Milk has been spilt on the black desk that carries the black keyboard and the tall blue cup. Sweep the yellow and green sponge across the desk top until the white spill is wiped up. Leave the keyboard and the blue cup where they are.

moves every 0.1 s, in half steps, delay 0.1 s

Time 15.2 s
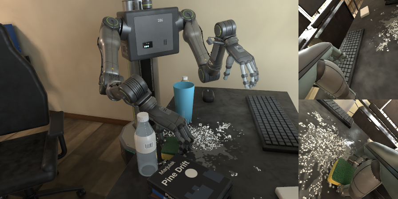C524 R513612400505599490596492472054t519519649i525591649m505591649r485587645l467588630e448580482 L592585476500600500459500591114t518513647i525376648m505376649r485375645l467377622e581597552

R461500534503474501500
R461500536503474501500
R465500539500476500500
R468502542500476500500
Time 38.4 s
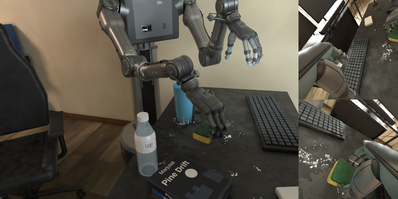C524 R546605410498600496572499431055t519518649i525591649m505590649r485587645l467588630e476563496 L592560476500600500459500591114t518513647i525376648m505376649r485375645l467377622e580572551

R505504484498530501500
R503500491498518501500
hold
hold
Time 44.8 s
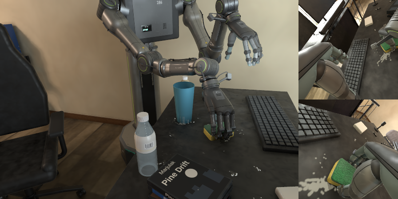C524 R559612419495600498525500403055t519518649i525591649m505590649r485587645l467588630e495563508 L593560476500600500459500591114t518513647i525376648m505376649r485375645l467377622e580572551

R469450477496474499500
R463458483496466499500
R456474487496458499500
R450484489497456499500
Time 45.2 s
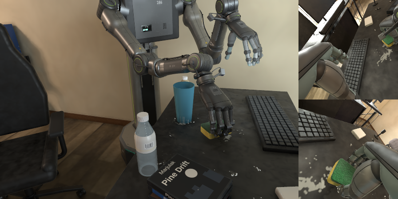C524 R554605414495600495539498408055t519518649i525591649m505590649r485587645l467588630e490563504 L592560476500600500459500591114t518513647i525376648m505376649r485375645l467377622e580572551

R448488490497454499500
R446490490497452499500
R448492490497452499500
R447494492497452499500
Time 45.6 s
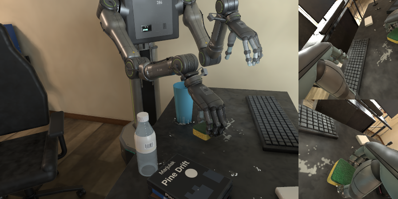C524 R547604412497600493559496419055t519518649i525591649m505590649r485587645l467588630e480567501 L592560476500600500459500591114t518513647i525376648m505376649r485375645l467377622e581572551

R445496493497452499500
R445498493499452498500
R444502496499452498500
R444506496501454497500
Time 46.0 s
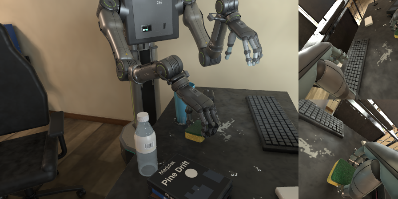C524 R538603411500600491581495442055t519518649i525591649m505590649r485587645l467588630e469568497 L592560476500600500459500591114t518513647i525376648m505376649r485375645l467377622e581572551

R444506497501454497500
R444504497501454497500
R444504497499452498500
R446504497499454498500
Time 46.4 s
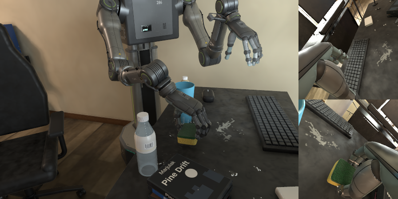C524 R529605410503600491594494466055t519518649i525591649m505590649r485587645l467588630e460566492 L592560476500600500459500591114t518513647i525376648m505376649r485375645l467377622e580572551

R455504498499460498500
R464502499499470498500
R479498501500482500500
hold
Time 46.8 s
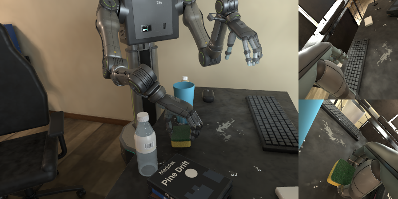C524 R521606409506599492599493487055t519518649i525591649m505590649r485587645l467588630e455562488 L592560476500600500459500591114t518513647i525376648m505376649r485375645l467377622e580572551

R497496503
hold
R499498503
hold
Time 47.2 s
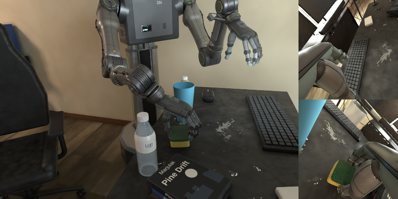C524 R521606409506600492599493489055t519518649i525591649m505590649r485587645l467588630e454561487 L592560476500600500459500591114t518513647i525376648m505376649r485375645l467377622e580572551

R499506504502500499500
R498520507502498499500
R497530509
R497532509
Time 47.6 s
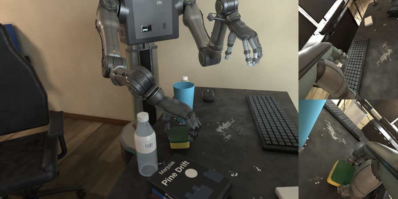C524 R521608409506600493599493489055t519518649i525591649m505590649r485587645l467588630e454561487 L592560476500600500459500591114t518513647i525376648m505376649r485375645l467377622e580572551

R494524515500498500500
R490514522
R485506530497496499500
R478502537500494500500
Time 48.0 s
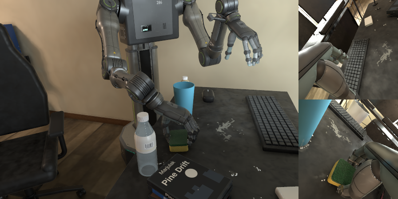C524 R519612411506600493599493490055t519518649i525591649m505590649r485587645l467588630e453563488 L592560476500600500459500591114t518513647i525376648m505376649r485375645l467377622e580572551

R472500537500492500500
R466500530500490500500
R463498516500488500500
R460498501500486500500
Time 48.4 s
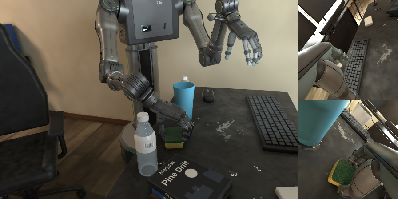C524 R515612416507600493600493495055t518518649i525591649m505590649r485587645l467588630e449568492 L592560476500600500459500591114t518513647i525376648m505376649r485375645l467377622e580572551

R461496485500486500500
R465496476502488499500
R467494471500488500500
R471494470500490500500
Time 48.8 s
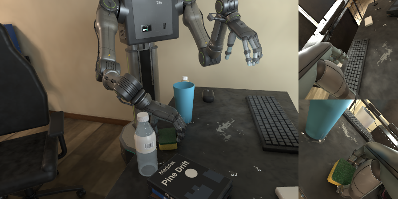C524 R509612414507600494600493503055t519518649i525591649m505590649r485587645l467588630e445566490 L592560476500600500459500591114t518513647i525376648m505376649r485375645l467377622e580572551

R480492477500492500500
R487494487
R494494496
hold
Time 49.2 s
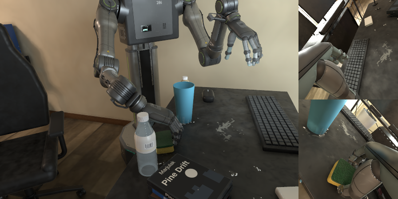C524 R505612410508600494599493507055t519518649i525591649m505590649r485587645l467588630e445560485 L592560476500600500459500591114t518513647i525376648m505376649r485375645l467377622e580572551

hold
hold
hold
hold
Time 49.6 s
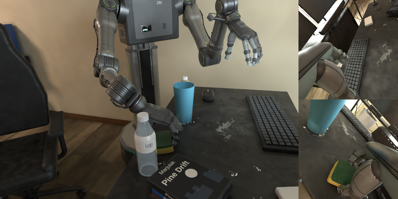C524 R505612410508600494599493507055t519518649i525591649m505590649r485587645l467588630e445559485 L592560476500600500459500591114t518513647i525376648m505376649r485375645l467377622e580572551

hold
R503496503
hold
hold
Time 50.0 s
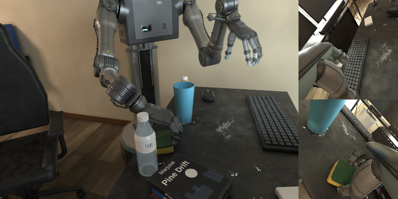C524 R505612410508600494599493507055t519518649i525591649m505590649r485587645l467588630e445559485 L592560476500600500459500591114t518513647i525376648m505376649r485375645l467377622e580572551

hold
Rt499503499i500499500
Rt499500499i500503500m500503500r500503500l500504501
Rt499494500i500509500m500509500r500511500l500513502
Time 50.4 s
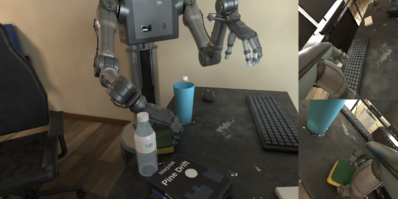C524 R505612410508600494599493507055t518518648i525591649m505591649r485587645l467588630e446559485 L592560476500600500459500591114t518513647i525376648m505376649r485375645l467377622e580572551

Rt499490500i500512500m500513500r501515500l500518500
Rt500490500i500510500r501514499
Rt500494500m500506500l501506498
Rr500503499
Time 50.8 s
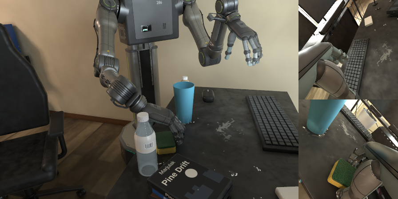C524 R506611410508600494599493507078t518508648i525604649m505603649r485604645l467606630e446559485 L592560476500600500459500591114t518513647i525376648m505376649r485375645l467377622e580572551

hold
R501498504498500501500
R500498506492500501500
R501498510485500501500
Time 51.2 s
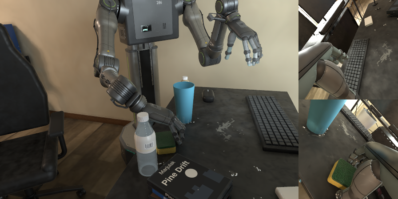C524 R506611410508600494599493507080t518506648i525604649m505605649r485605644l468604631e446559485 L592560476500600500459500591114t518513647i525376648m505376649r485375645l467377622e580572551

R499498515475500500500
R500498519466500501500
R499498522460500501500
R499498522456502500500
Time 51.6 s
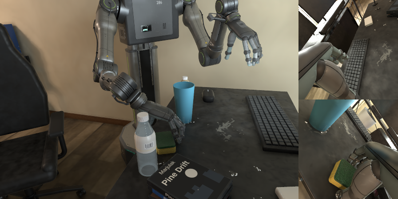C524 R505612411507598479600494508080t518506648i525604649m505605649r485605644l468604631e442567490 L592560476500600500459500591114t518513647i525376648m505376649r485375645l467377622e580572551

R499500522456502500500
R501500523456500500500
R501500521456500500500
R501500521456500500500
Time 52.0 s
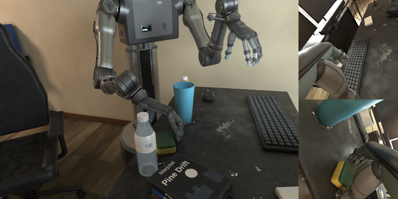C524 R505611413507589456600496509080t518506648i525604649m505605649r485605644l468604631e437579501 L592560476500600500459500591114t518513647i525376648m505376649r485375645l467377622e581572551

R500502519456502502500
R500500519458502501500
R501500515466500501500
R500498513475500500500
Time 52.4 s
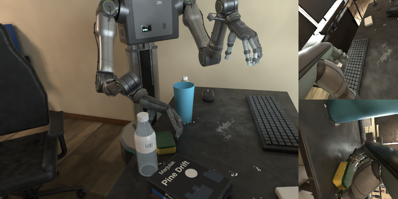C524 R505611415506576435600499508080t518506648i525604649m505605649r485605644l468604631e435588513 L592560476500600500459500591114t518513647i525376648m505376649r485375645l467377622e581572551

hold
R500498506492500501500
R501498504
Rt500501500i500499500m500498500r500498500l499502499
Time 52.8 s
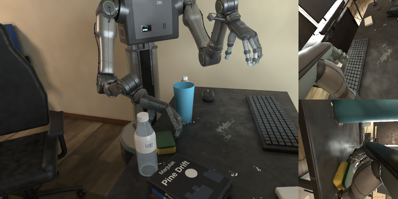C524 R505611415506570429600500508080t518506648i525604649m505605649r485605644l468604631e435592518 L592560476500600500459500591114t518513647i525376648m505376649r485375645l467377622e581572551

R501498502t500504500i500495500m500495500r500494500l499498499
Rt500508500i500492500m500492500r500491500l499495499
Rt500510500i500490500m500490500r500490500l499493499
Rt500510500i500495500m500495500r500495500l500498500
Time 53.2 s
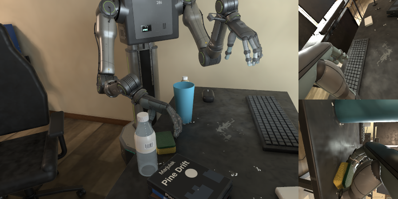C524 R505611415506570429600500509072t518510648i525600649m505600649r485599644l468600630e435592518 L592560476500600500459500591114t518513647i525376648m505376649r485375645l467377622e581572551

Rt500503500i500495500m500495500r500496500l500496500
Rt500503500
Rt500504500m500497500
Rm500499500r500496500l500496500
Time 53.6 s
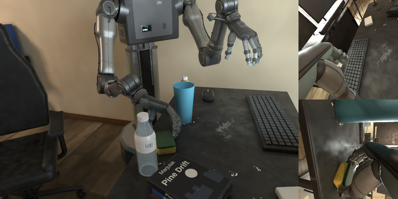C524 R505611415506570429600500509059t518516648i525593649m505593649r485593644l467594630e435592518 L592560476500600500459500591114t518513647i525376648m505376649r485375645l467377622e581572551

Rt501508499i500496499m500498499r500495500l500496500
Rt501508499i500495500r500495500l500496500
Rt500508499m500497500
Ri500495500m500497500r500498500l500498500
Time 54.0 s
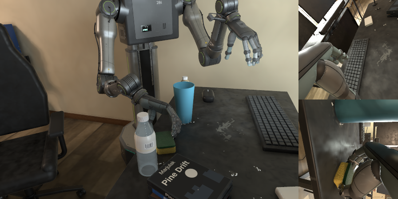C524 R505611415506570429600500509054t518520648i525592649m505592649r486588644l467590630e435592518 L592560476500600500459500591114t518513647i525376648m505376649r485375645l467377622e580572551

Rr500498500l500498500
Rt500504500m500497500r500497500l500497500
Rt500503500
hold
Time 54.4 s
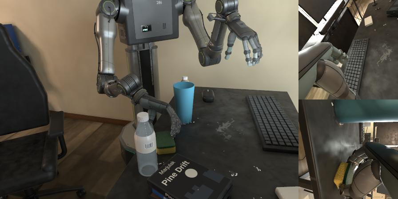C524 R505611415506570429600500509051t518521648i525590649m505590649r486585644l467587630e435592518 L592560476500600500459500591114t518513647i525376648m505376649r485375645l467377622e581572551

Rt500503500l500499500
Rt500502500r500499500
R500500500i500498500
hold
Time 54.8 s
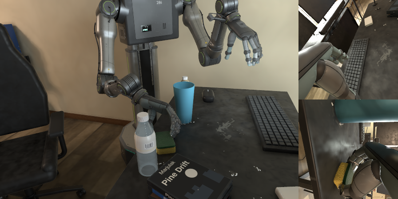C524 R505611415506570429600500509052t517520648i525590649m505589649r486583644l467586630e435592518 L592560476500600500459500591114t518513647i525376648m505376649r485375645l467377622e581572551

hold
hold
R489500491500492500500
R477500480502482499500
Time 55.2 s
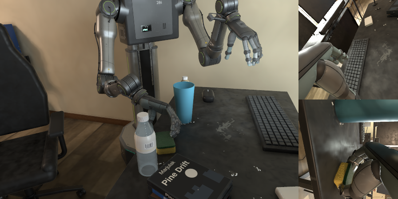C524 R505611415506570429600500509052t517520648i525590650m505589649r486583644l467586630e435592518 L592560476500600500459500591114t518513647i525376648m505376649r485375645l467377622e581572551

R467502471503476501500
R463502466503472501500
R469502464502476499500
R477500461502478499500t501502500
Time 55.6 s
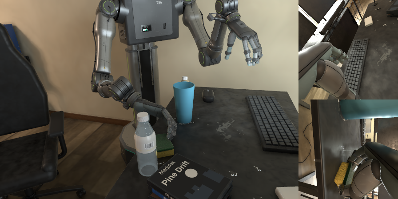C524 R501612411515571431598500522052t517520648i525590650m505590649r486583644l467586630e430587512 L592560476500600500459500591114t518513647i525376648m505376649r485375645l467377622e581572551

R487498460500482500500
R495498460500486500500
R501498464500490500500
R503498472500494500500
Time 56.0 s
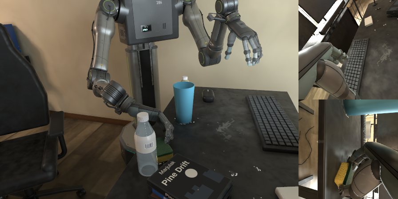C524 R499612404523571433595500532053t518519648i525590650m505589649r486583644l467586630e428581505 L592560476500600500459500591114t518513647i525376648m505376649r485375645l467377622e581572551

R503500478500496500500
R505498484
R512498492500500500500
R519498500500504500500
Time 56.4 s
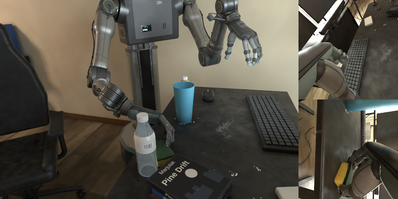C524 R499612400524571434594499534053t518519648i525590650m505589649r486583644l467586630e430577500 L592560476500600500459500591114t518513647i525376648m505376649r485375645l467377622e580572551

R525498506500508500500
R531498511500512500500
R539498515500514500500
R547498516500518500500
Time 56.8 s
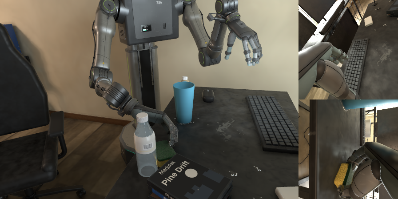C524 R503612400521571433595499530053t518518648i525589650m505589649r486583644l467586630e432578501 L592560476500600500459500591114t518513647i525376648m505376649r485375645l467377622e580572551

R552498512498520501500
R555498507500522500500
R557498500500522500500
R557498494500520500500
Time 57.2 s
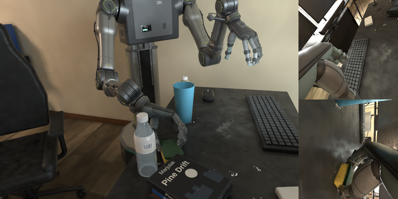C524 R511612402513571431598500519053t517518648i525589650m505589649r486583644l467586630e439581504 L592560476500600500459500591114t518513647i525376648m505376649r485375645l467377622e581572551

R555498488498518501500
R550498479498516501500
R546498474500512500500
R544498468500510500500
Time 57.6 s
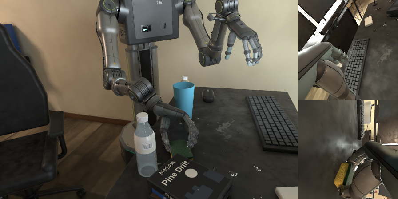C524 R519612399506571430600500508053t517518648i525589650m505589649r486583644l467586630e448581504 L592560476500600500459500591114t518513647i525376648m505376649r485375645l467377622e580572551

R541498465500510500500
R541498463498510501500
R539498466500508500500
R535498467500506500500
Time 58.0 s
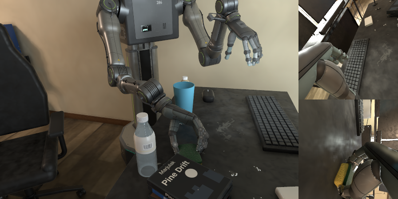C524 R525612394502571430600500503053t517518648i525589650m505589649r486583644l467586630e456576501 L592560476500600500459500591114t518513647i525376648m505376649r485375645l467377622e580572551

R532498468499506498500
R530498471498506501500
R529498473
R531498473498504501500
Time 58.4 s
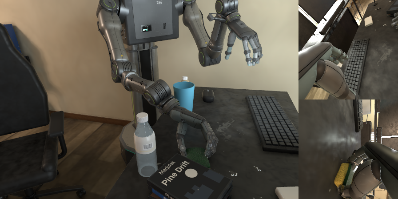C524 R531612387499571430600500499053t518518648i525589650m505589649r486583644l467586630e463570496 L592560476500600500459500591114t518513647i525376648m505376649r485375645l467377622e580572551

R527498474
R524498477
R519498481499502498500
R516498486
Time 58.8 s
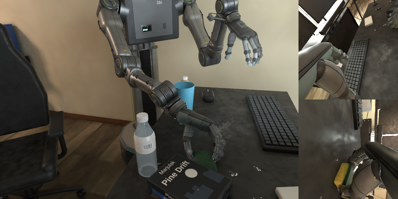C524 R536612383498571429600500497053t518518649i525589650m505589649r486583644l467586630e469562492 L592560476500600500459500591114t518513647i525376648m505376649r485375645l467377622e580572551

R516498491500500500500
R518498496500496500500
R521496499498494501500
R523498505498492501500
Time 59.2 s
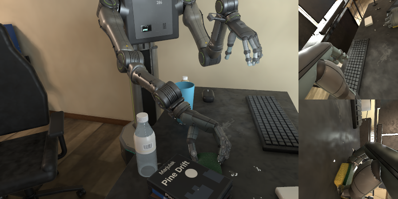C524 R539612381498571429600500498053t518518648i525589650m505589649r486583644l467586630e473556489 L592560476500600500459500591114t518513647i525376648m505376649r485375645l467377622e580572551

R526496508497492499500
R525496513
R526496515498494501500
R525496517
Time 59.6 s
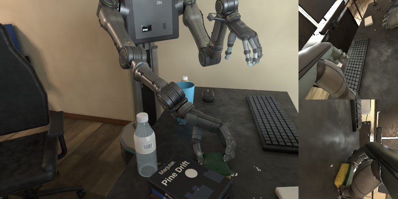C524 R543612381501570429600500502053t517518648i525589649m505589649r486583644l467586630e476551487 L592560476500600500459500591114t518513647i525376648m505376649r485375645l467377622e580572551

R525496519500496500500
R523496520
R521496518
R517496520500502500500
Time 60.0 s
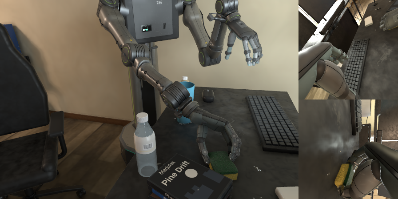C524 R548612382503570428600500504053t517518648i525589649m505589649r486583644l467586630e480548487 L592560476500600500459500591114t518513647i525376648m505376649r485375645l467377622e580572551

R515494518
R511492520500504500500
R504482520500506500500
R500470519500508500500
